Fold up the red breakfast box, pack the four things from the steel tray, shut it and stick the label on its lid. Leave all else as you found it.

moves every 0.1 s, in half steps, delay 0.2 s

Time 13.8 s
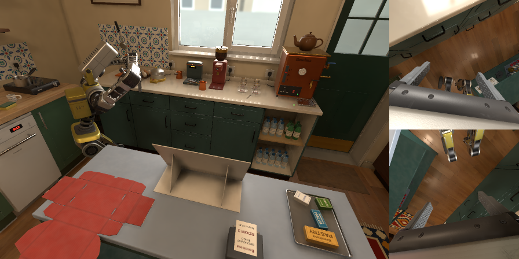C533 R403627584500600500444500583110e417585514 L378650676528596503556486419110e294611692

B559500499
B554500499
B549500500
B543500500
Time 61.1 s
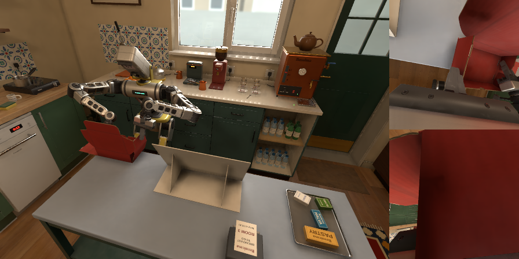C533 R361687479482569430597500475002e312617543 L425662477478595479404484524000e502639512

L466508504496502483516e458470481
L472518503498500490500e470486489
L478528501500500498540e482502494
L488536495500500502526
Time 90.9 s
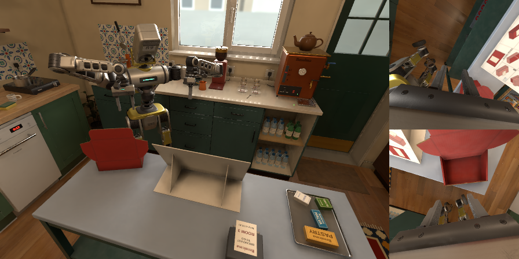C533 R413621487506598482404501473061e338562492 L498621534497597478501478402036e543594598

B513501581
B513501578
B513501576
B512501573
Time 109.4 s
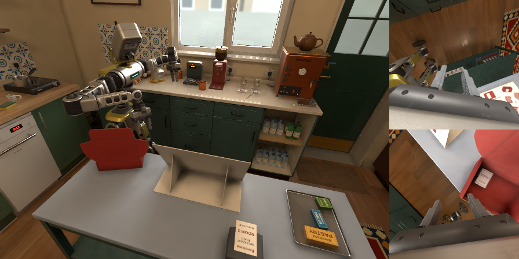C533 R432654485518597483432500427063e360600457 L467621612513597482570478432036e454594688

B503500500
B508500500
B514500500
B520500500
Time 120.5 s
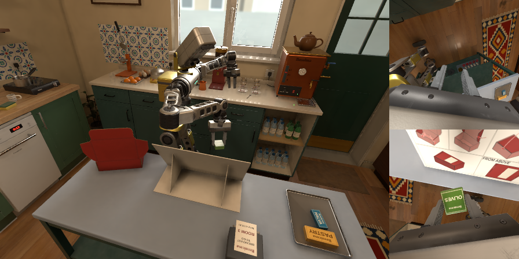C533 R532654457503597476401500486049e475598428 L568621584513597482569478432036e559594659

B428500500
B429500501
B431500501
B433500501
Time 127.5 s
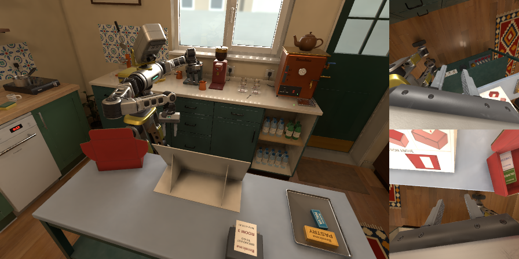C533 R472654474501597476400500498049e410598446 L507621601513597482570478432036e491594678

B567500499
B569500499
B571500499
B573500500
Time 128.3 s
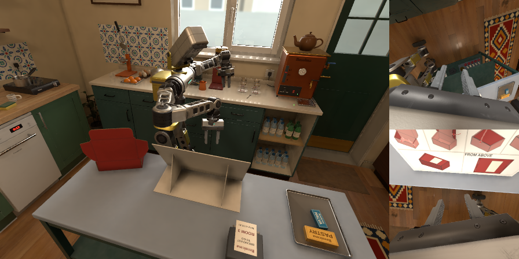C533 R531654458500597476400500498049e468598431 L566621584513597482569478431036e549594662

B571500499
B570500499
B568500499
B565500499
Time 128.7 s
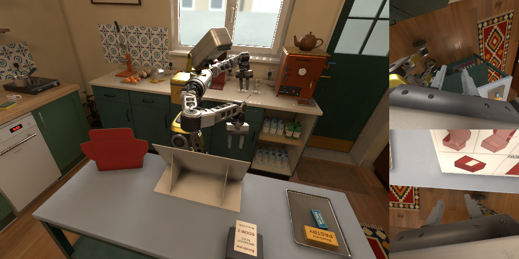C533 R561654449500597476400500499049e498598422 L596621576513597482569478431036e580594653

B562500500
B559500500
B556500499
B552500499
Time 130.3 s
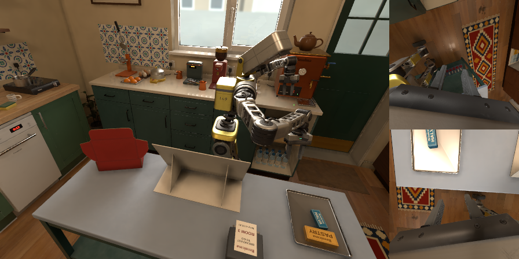C533 R627654430500597476400500499049e567598403 L663621556513598482569478431036e651594633

hold
R513510449500504500500
R527518398497506500500
R530522378497506500500
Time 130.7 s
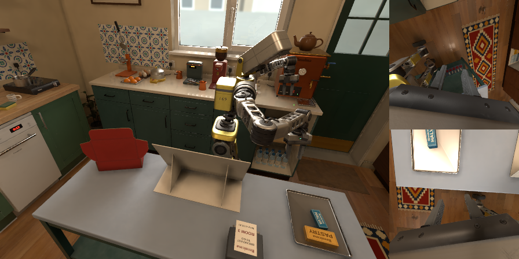C533 R627654429500597476400500499049e567598403 L663621557513597482569478431036e651594634

R533522377498506499500
R532524379497508500500
R531528380497508500500
R525540384497506500500
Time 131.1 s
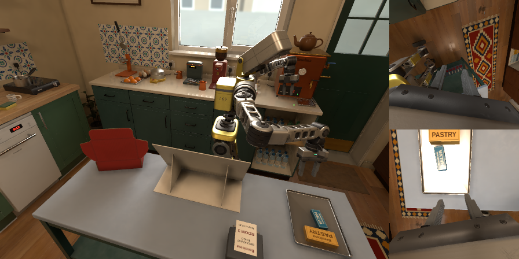C533 R633659403499597475400500505049e564600403 L663621557513597482569478431036e651594634

R517550390496506499500e528504500
R510548412e526504500
R505538440498504499500e520506501
R504522470e513504500
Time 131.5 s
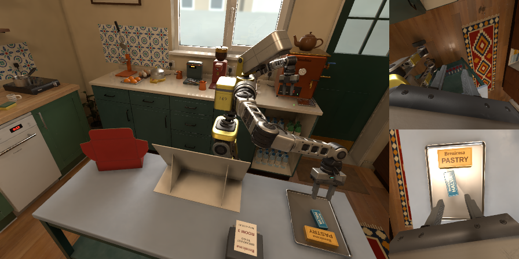C533 R638668379497596473401499510049e569601403 L663621556513597482569478431036e651594634

R503506490
hold
hold
hold
hold
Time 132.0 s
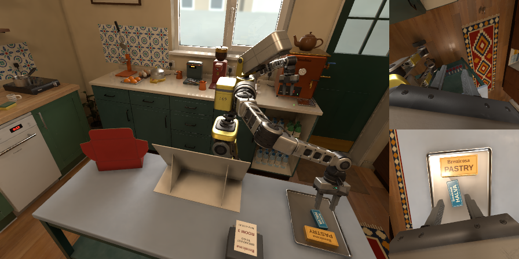C533 R639672373497596473401500511049e572601403 L663621557513597482569478431036e651594633

R499500502
hold
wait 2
R498542493
R496582489500502500500
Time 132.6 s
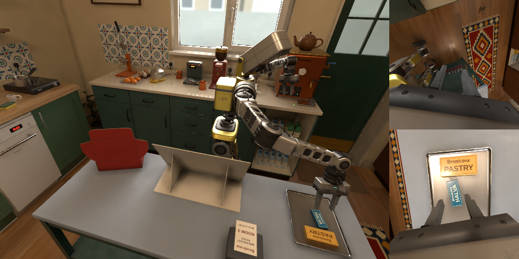C533 R638672373497596473401500511049e572601403 L663621557513597482569478431036e651594633

R498578490
R499552492
R500528497
R498514499500500500484
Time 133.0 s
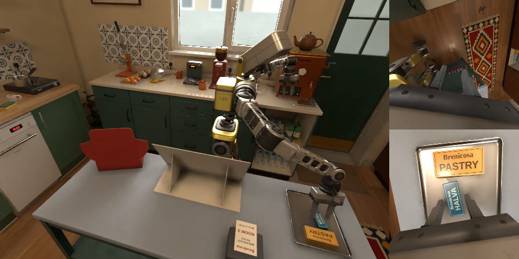C533 R638686371496596473401499512049e575605403 L663621556513597482569478431036e651594633

hold
hold
R502500501
R502492501
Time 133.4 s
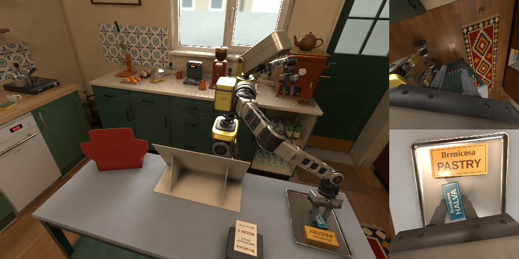C533 R638689371496596473401500512036e577606404 L663621557513597482569478431036e651594633

R501448506500500500497
R499404514
R494392536500496500500
R489404561500492500500
R482428586502490501500
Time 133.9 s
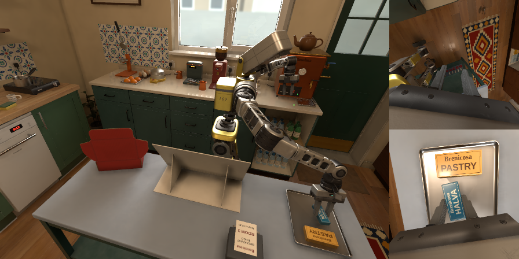C533 R638678372497596473401500512036e573603403 L663621556513597482569478431036e651594633

R476450605502488501500
R474466613503486500500
R476474618504486501500
R475480619503486503500
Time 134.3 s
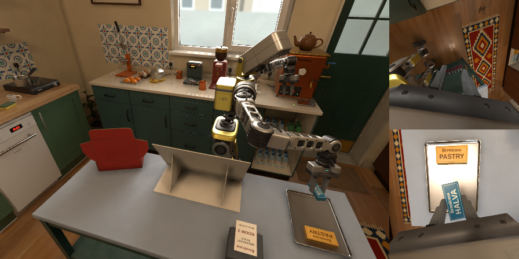C533 R634662390499596473400500505036e563600403 L663621557513598482569478431036e651594633

R477482620503486503500e507490501
R477482620504486501500e517488501
R479484612504486501500e530488501
R486492568
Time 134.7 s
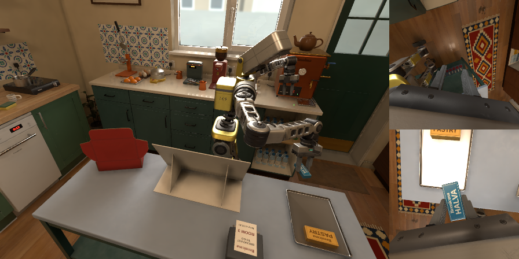C533 R629656415502597474400500494036e561600403 L663621556513598482569478431036e651594634

R495498525
hold
hold
hold
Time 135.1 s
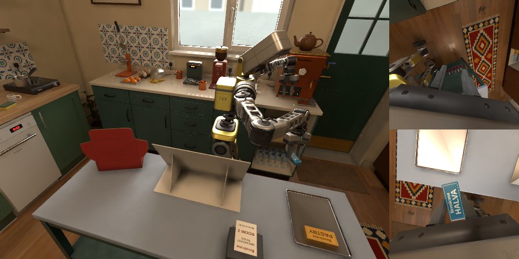C533 R626654430503597475401500488036e565598403 L663621557513597482569478431036e651594633

B497500500
B492500500
B486500500
B480500500
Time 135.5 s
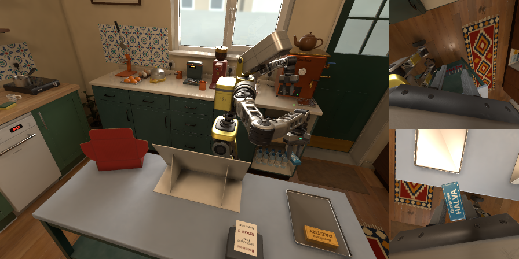C533 R626654431503597476401500488036e565598403 L662621557513598482569478431036e650594634

B475500501
B470500501
B464500500
B459500500
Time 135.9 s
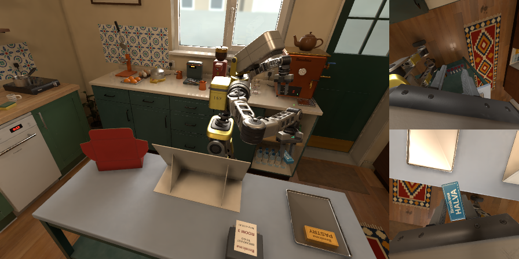C533 R617654433503597476401500488036e557598405 L653621559513598482569478431036e643594636

B455500501
B451500501
B447500501
B443500501
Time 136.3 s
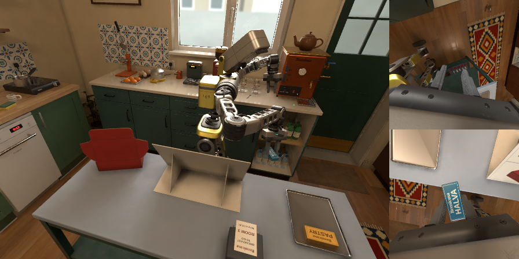C533 R599654438503597476401500488036e541598410 L635621565513598482569478431036e626594641

B439500501
B436500500
B434500500
B432500501
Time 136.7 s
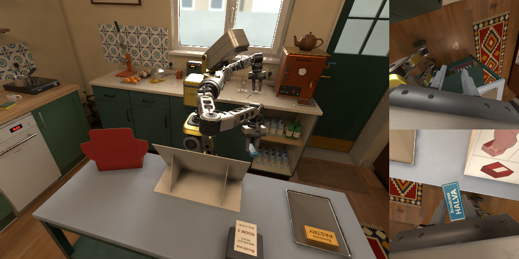C533 R574654446503597476401500487036e517598416 L610621572513598482569478431036e601594648

B430500502
B428500501
B427500501
B427500501
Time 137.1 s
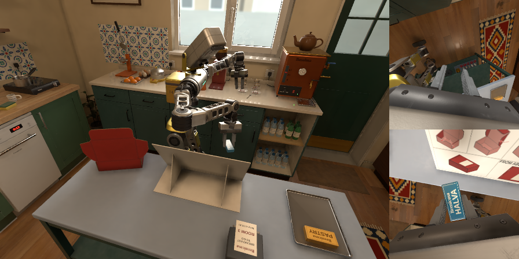C533 R545654454503597476401500487036e489598424 L581621580513597482569478431036e572594656

B427500501
B428500501
B428500501
B429500501
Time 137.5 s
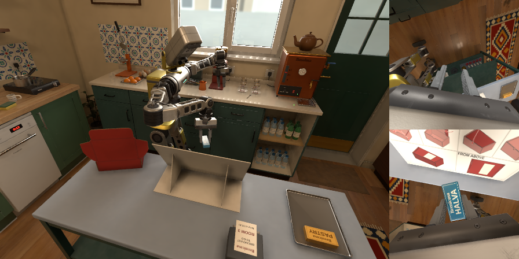C533 R514654463503597476401500487036e458598433 L550621589513597482570478432036e541594665

B431500501
B434500501
B436500501
R500500500 B439500501
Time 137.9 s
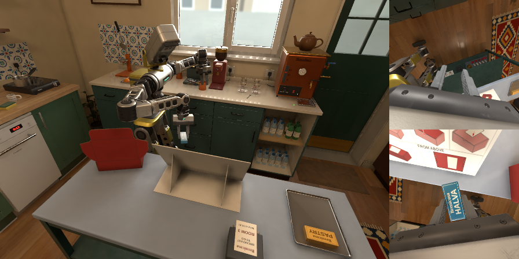C533 R485654471503597476401500486036e428598441 L519621597513597482570478432036e510594673

B442500501
B445500500
B449500500
B454500501
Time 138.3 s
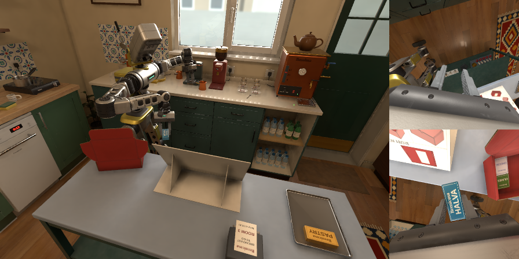C533 R459654478503597476401500486036e402598448 L494621605513597482570478432036e484594680

B459500501
B464500500
B469500500
B474500501
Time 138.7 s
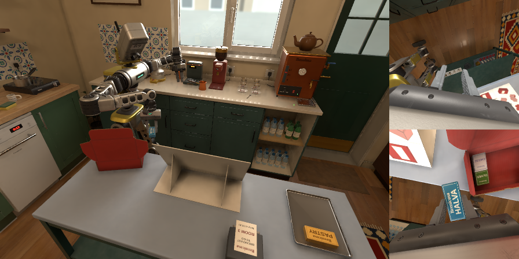C533 R440654483503597476401500486036e382598453 L475621610513597482570478432036e463594686

B479500501
B485500500
B490500500
hold
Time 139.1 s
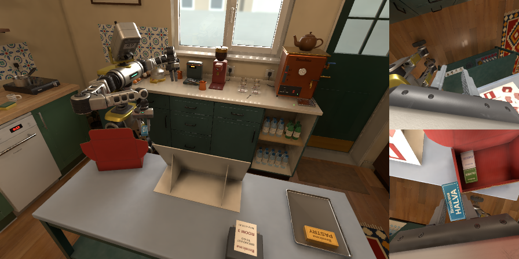C533 R430654486503597476401500486036e371598456 L464621613513597482570478432036e452594689

hold
hold
hold
hold
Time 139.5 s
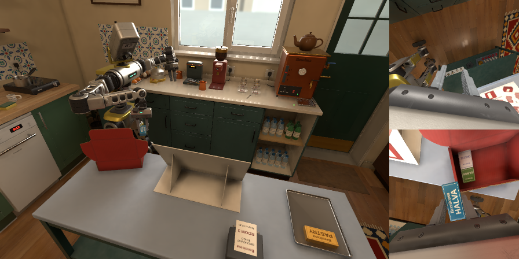C533 R429654486503597476401500486036e368598457 L463621613513597482570478432036e449594690

R455510467498500499500
R411522432
R390528419496502499500
R396532422
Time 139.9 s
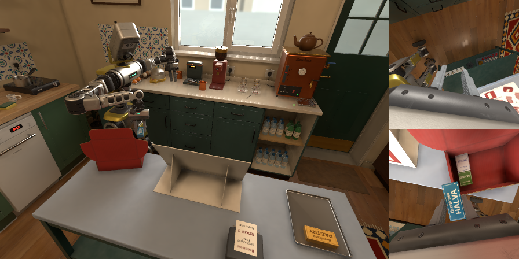C533 R422656481503597475401500486036e363599457 L463621613513598482570478432036e449594690

R423556430497500500500e388520549
R450584439497500500500
R477602456
R492604475
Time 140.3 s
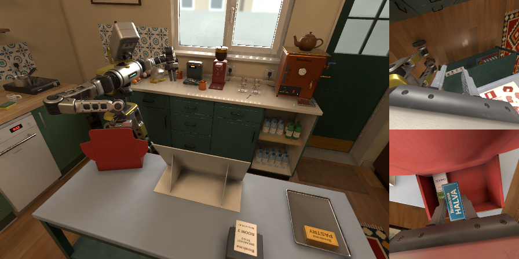C533 R403666465504596474401500487036e332605466 L463621613513597482570478432036e449594690

R502584488
R503558497
R502530501
R500512500500500500505
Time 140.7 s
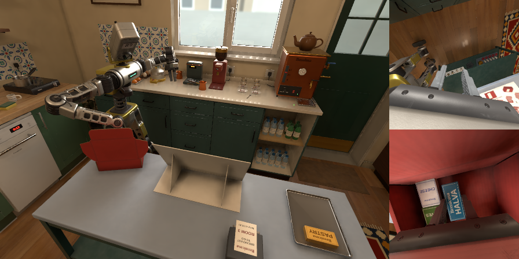C533 R401686460504596473401500486036e333604465 L463621613513597482570478432036e449594690

hold
hold
hold
R500490503
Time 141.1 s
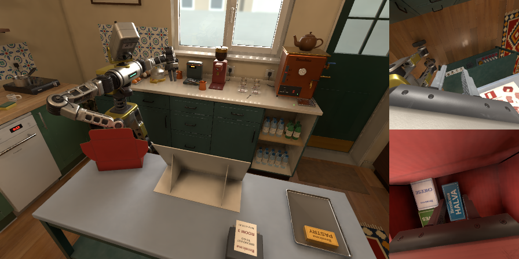C533 R401689460504596473401500486041e336603464 L463621613513597482570478432036e449594690

R501444508e469510515
R503396518500498500506
R520384535500486500500
R542398552502472501510
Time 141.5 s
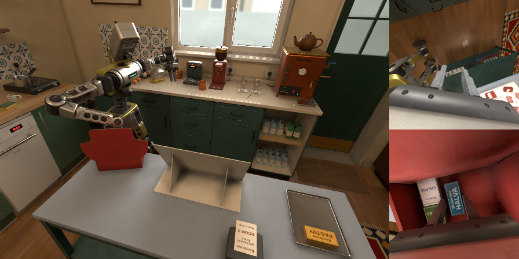C533 R401681461504596473401500486041e333604465 L463621613513598482570478432036e449594690

R572424567503456503500
R594446578503444503511
R603456583504438501500
R596460579504440501500
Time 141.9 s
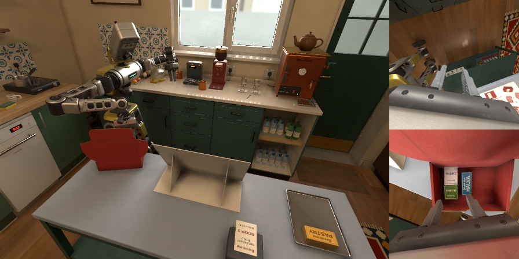C533 R413661473510596476408500462067e336604464 L463621613513597482570478432036e449594690

R558474549502462501500
hold
R500500500
hold
